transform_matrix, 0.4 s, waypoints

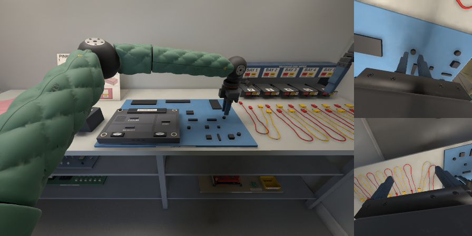R 524 -511 1104, 0 0 -100, 0 100 0, 110. L 730 -246 907, 0 0 -100, -100 0 0, 25. Head 0 33. Camera 149 -6 1256, 83 0 -56, 0 -100 -1
right matrix: -1.000 -0.002 -0.002 0.524 -0.002 1.000 0.002 -0.511 0.002 0.002 -1.000 1.104; gripper: 0.110
left matrix: 0.003 -1.000 -0.002 0.730 -1.000 -0.003 -0.005 -0.246 0.005 0.002 -1.000 0.907; gripper: 0.025
head: 0.001 0.584

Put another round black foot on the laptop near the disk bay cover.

right matrix: -1.000 -0.003 -0.002 0.525 -0.003 1.000 0.003 -0.511 0.002 0.003 -1.000 1.104
left matrix: 0.003 -1.000 -0.002 0.729 -1.000 -0.003 -0.006 -0.245 0.006 0.002 -1.000 0.877
